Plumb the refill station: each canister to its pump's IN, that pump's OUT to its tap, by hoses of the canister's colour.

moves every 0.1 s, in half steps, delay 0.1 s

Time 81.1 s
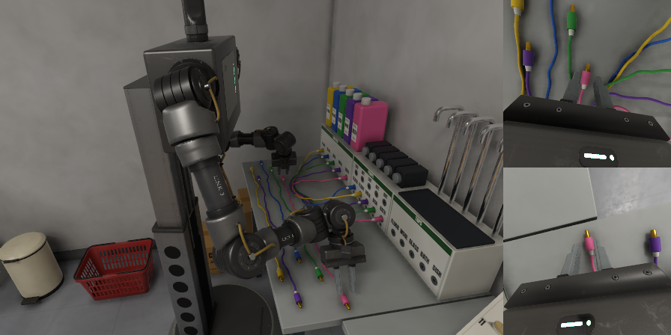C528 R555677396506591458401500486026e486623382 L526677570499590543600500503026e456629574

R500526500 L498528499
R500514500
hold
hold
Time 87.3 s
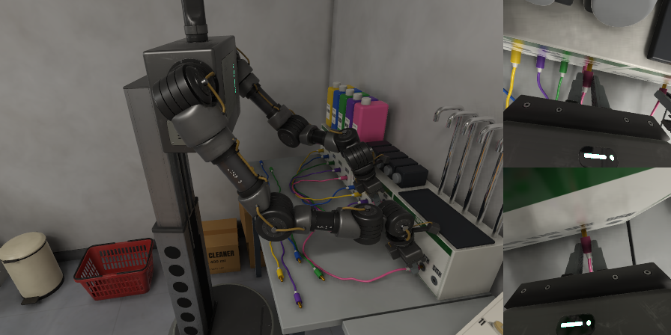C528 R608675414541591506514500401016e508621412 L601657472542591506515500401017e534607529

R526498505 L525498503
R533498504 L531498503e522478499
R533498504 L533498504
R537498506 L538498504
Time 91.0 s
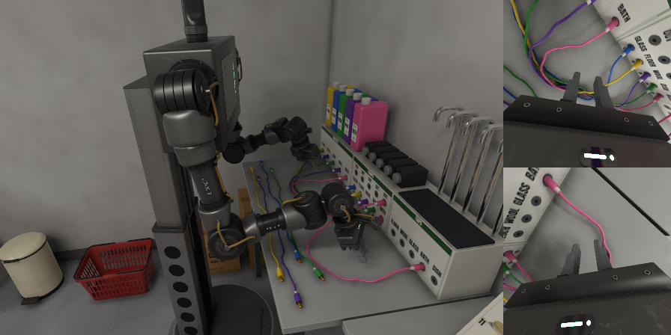C528 R572665418542591493453516413026e475633409 L554654537538591517570484430027e473634553

R442508507503536499500 L426526605498462499500
R442510507502538501500 L425528604500460500500
R445512506502540501500 L424530606500458500500
R445512506502542501500 L426534607500456500500
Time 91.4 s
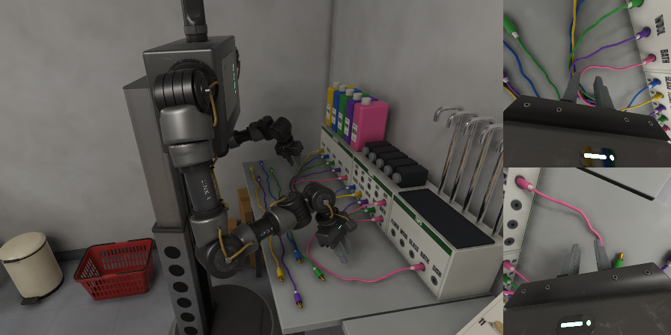C528 R560667419539591484432517429026e473629389 L538660558533591526586483452027e455631565

R443512505502544501500 L426536607499456502500e425468545
R442514507504546502500 L426536607499452502500e431466537
R445516506504548502500 L425536602500450500500e438466536
R454516505501548503500 L436534588500452500500e456470535
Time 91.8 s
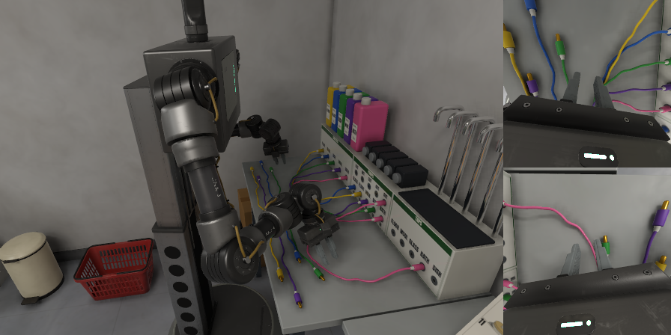C528 R548670420533591474413518454026e481621375 L523667580522591534597483483027e439625575

R463518505499544502500 L448532571500456500500e471478524
R478516505500534500500 L468524547500466500500e489488515
R489512504502524501500 L483516523500476500500e500496511
R497506501502514501500 L494508508500486500500
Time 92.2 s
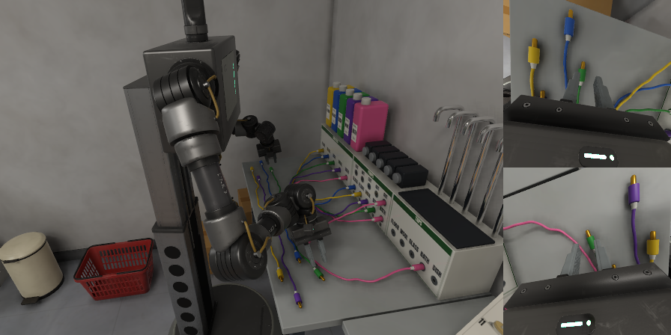C528 R541673421524591466404518480026e486620375 L514673593512591539598483510027e432620580

hold
hold
hold
L500500500
hold
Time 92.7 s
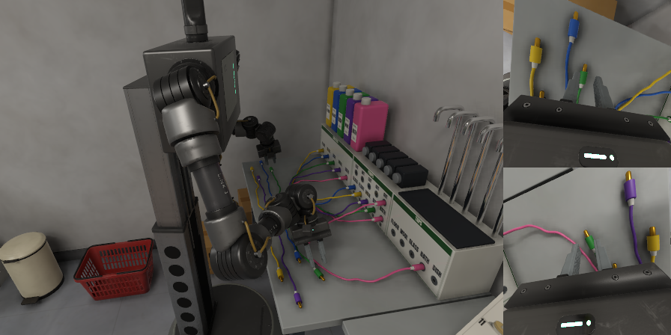C528 R541674421522591466403518484026e486621376 L513674594511591539597482515027e433620580

R502500501
L501500498
hold
hold
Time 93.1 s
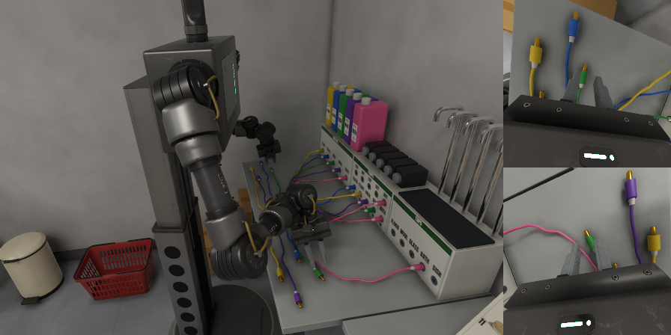C528 R541674421522591466403518484026e486621377 L513674594511591539597482515027e433620581

R499502497497490507500 L500502500503500508500
R499506497492480514500 L501506498502500514500
R499510497490476517500 L502510496503498519500
R501510498491476516500 L502510495503498519500
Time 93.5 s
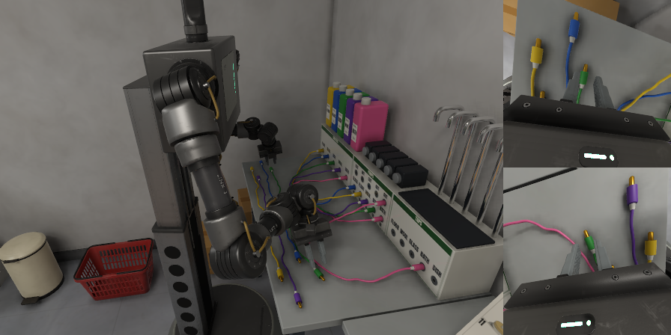C528 R541675421520591464404511475026e486621378 L513675593505591540598489515027e435622578

R500516500492478514500 L502516496503500519500
R500522500491480511500 L499524497502500514500
R498530499 L498532499500500509500
R500532500 L498534499
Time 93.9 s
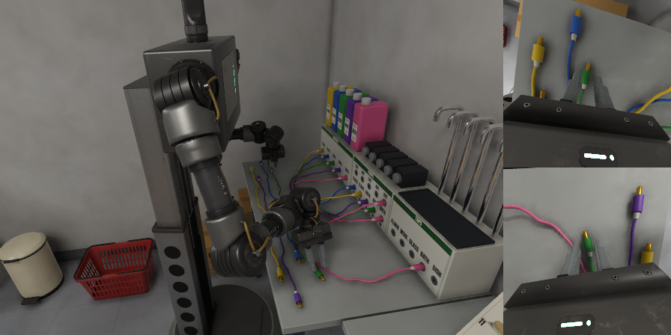C528 R541679420517591461408500461026e486623381 L514679593494591542599500515027e441625575

R500528500 L500528500500500500500
R500518500 L500518500
R498508499 L500508500
hold
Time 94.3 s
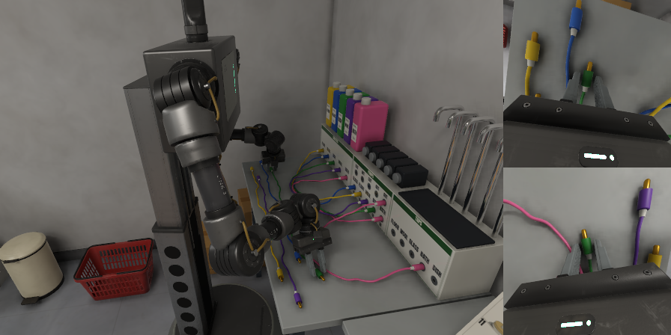C528 R541684420517591461408500460026e485624382 L513684593493590542599500515027e443624580

hold
R500500500500500500474 L501500498500500500474
hold
L500500500
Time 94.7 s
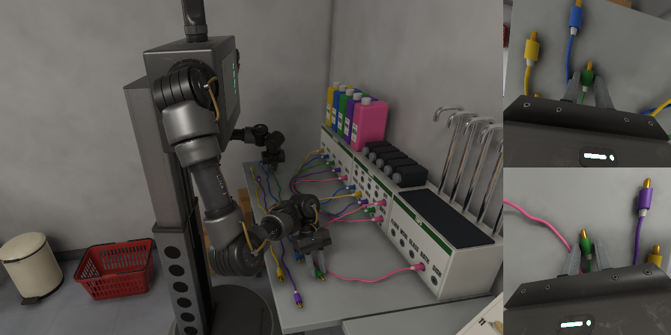C528 R541684420517591461408500460026e484624382 L514684593493591542599500515027e443624580

hold
hold
R500500500
hold
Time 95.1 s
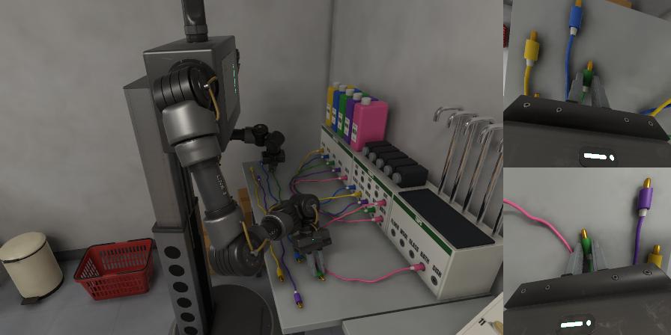C528 R541684420517591461408500460017e484624382 L514684593493591542599500515016e443624580

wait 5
L502500501
hold
hold
hold
R512464497504482491500 L515460487500520489500
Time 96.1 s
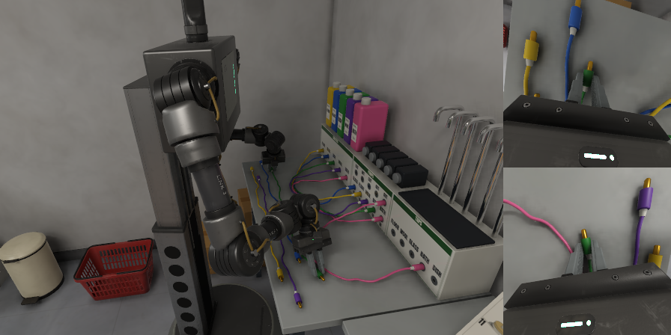C528 R541684420517591461408500460016e484624382 L514684593493591542599500515016e443624580

R528430495509466484500 L533420471500540480500e473488507
R543428493511456485500 L550410452499552482500e485498493
R552448491509454489500 L563422438499556487500e509514475
R566464490506452492500 L578438428500558491500
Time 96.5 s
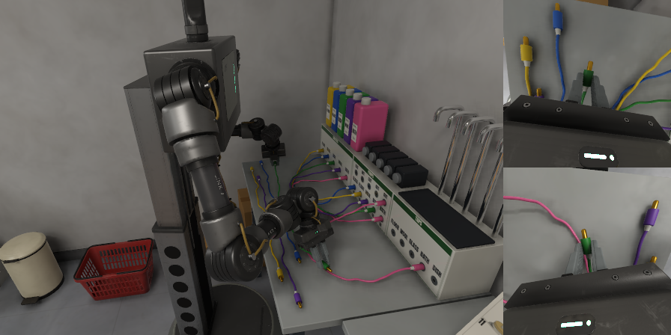C528 R546673420530590470418509444016e483621375 L520672588512590541599491492016e440623581

R577472491502452495500 L588448421498558495500
R580482488499452497500 L593456415498558499500
R579488485499454497500 L590460411500556500500
R573492480498456499500 L588464406500552500500
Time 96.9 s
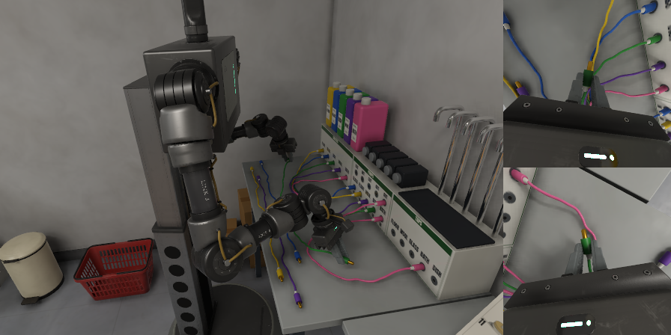C528 R561667418541590486442514420016e471629388 L537660572530590531587487453016e449629570

R569496478497460501500 L586468401500550500500
R567496478496462500500 L582474395502546501500e589514435
R566498479496464500500 L580478389503544503500e591508440
R559500481495468502500 L572484388503538503500e588502450
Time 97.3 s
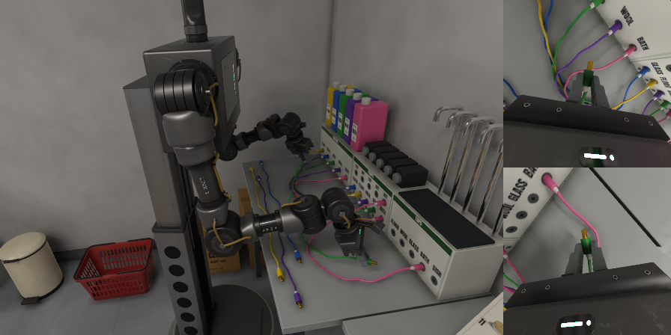C528 R575666413544590497468512406016e475633414 L554654551539590520566488425016e466634557

R556500479495470502500 L570486384503536503500e589496454
R549500478496474500500 L563490384504532502500e588490461
R547502479494476499500 L561494385504528502500
R545504478494478499500 L557498383505526502500
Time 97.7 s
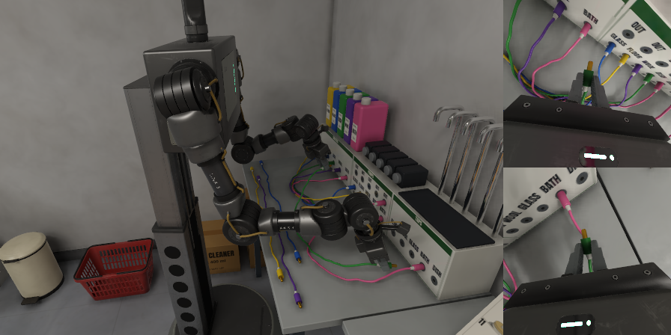C528 R586666409543590503489509401016e488630420 L569651528541590512545492411016e485633548

R544504476493480501500 L556502380505526502500
R545508474493480501500 L556506380505524502500
R545514474492482499500 L559510384504524502500
R543522478494484499500 L556516396504522502500
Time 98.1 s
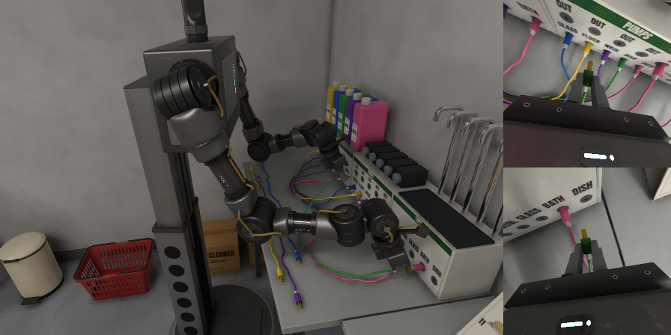C528 R596667404542591505504504400016e498626416 L581651504542590509528497404016e505628542

R538526484496486500500 L548524412504518502500
R530526492496490498500 L536528444501512503500
R520524496498494499500 L524526471
R510514498 L511516490497502501500
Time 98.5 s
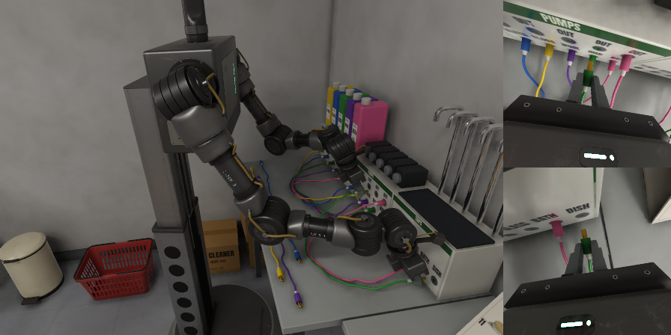C528 R604673401541591506514500401016e505622410 L591656486541591508515501401016e521619538

hold
hold
hold
hold
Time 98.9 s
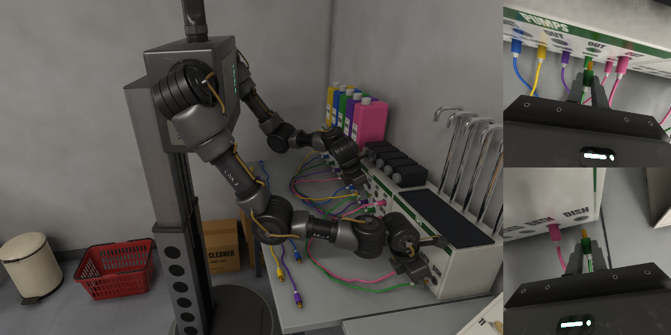C528 R605675400541591506515500401016e507621409 L593658485541591506514500401016e523618538

hold
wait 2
R500500500 L500500500
R508500501 L511500500501500498500
R518500504 L521498503499500497500
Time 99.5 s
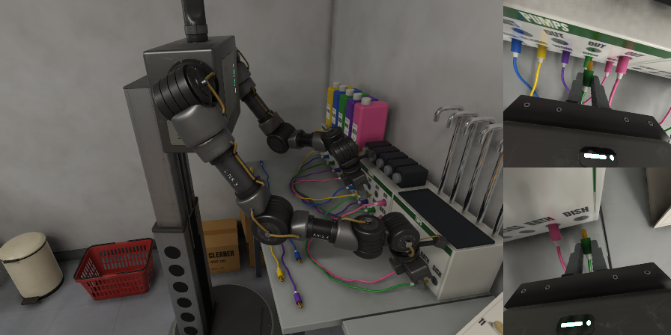C528 R605675400541591506515500401016e507621409 L593658485541591506514500401016e523618538

R522500505 L523498504
R518500504 L519498502
R514500502499500497500 L514498502
R514498502 L513498501
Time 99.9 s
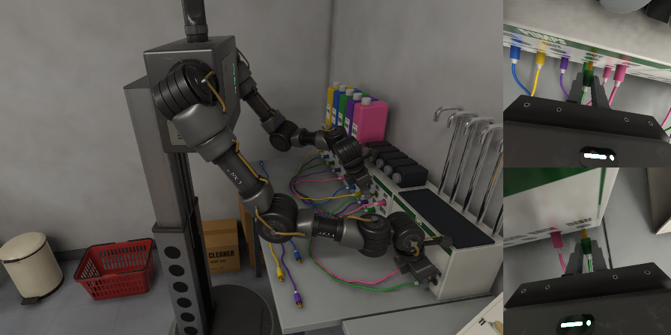C528 R609675401541591506515500401016e510619408 L597658485542591506515500401016e526616539

R514498502 L514500502
R519498502 L519498502
R526498505 L526498505
R532498508 L532500506
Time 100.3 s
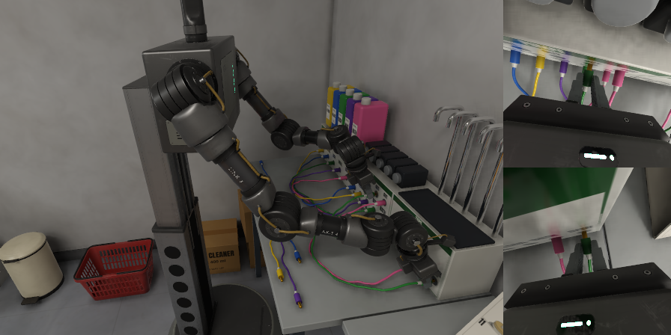C528 R611675401542591506514500401016e512617408 L599657486542591506515500401016e528614538

R532498506 L533500504
R536500507 L537500506
R534500507 L531500505
R525500507 L527500503
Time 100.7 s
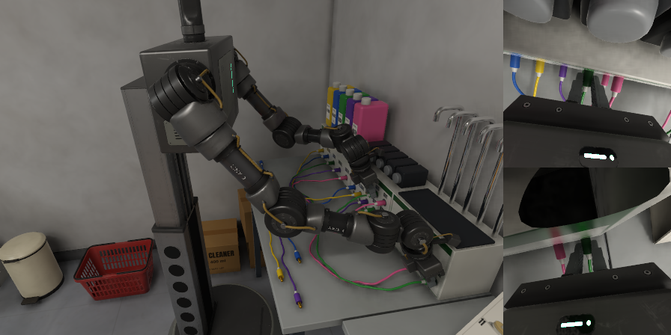C528 R614675402540591505514500401016e517614407 L601657486540591506514500401016e530612537

R514500504 L514500502
R501500503 L502500501
R498500504 L500500500
hold
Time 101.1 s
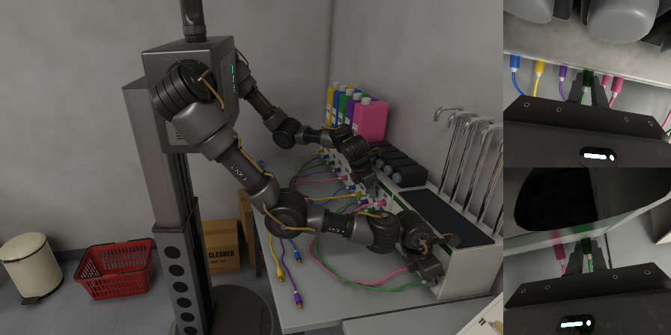C528 R614675402541591506514500401016e515616408 L601657486541591506514500401016e529613538

R501500503
R501500503 L502500501
hold
R499500502500500500510 L502500501500500500510
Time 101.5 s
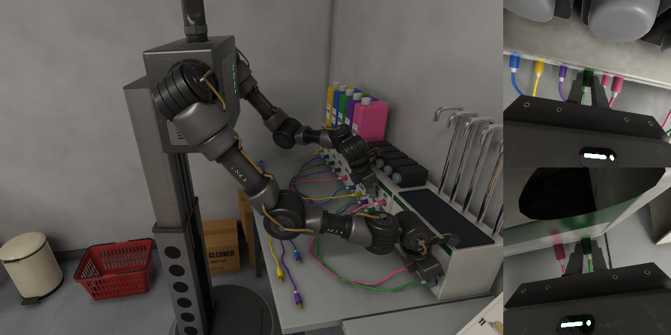C528 R614675402542590506514499401016e514616408 L601657486542591506514500401016e529613539

hold
R499500502
hold
hold
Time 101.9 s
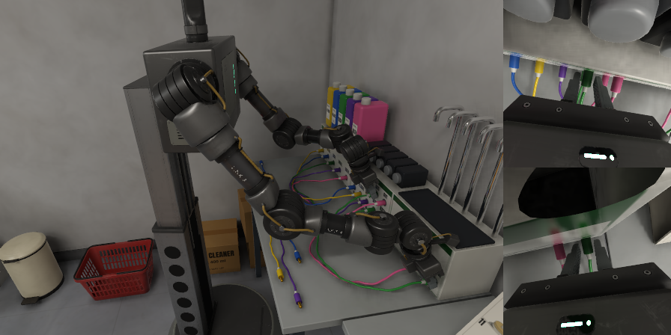C528 R614675402542590505514499401026e514616408 L601657486542591506514500401026e529613538

hold
R494488499 L495488498
R486468498 L484468497
R472460503502504501500 L471460511498496499500
